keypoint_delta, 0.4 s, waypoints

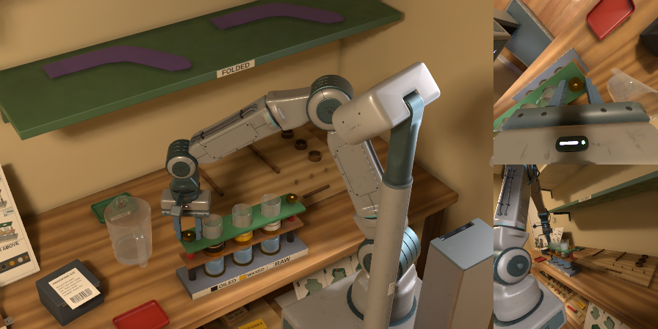R -153 1150 1258, 0 100 1, -100 0 6, 37. Base. Camera 1328, -1 60 80, 100 1 0

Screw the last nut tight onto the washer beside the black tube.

R501501500479499547519499454 B500500500
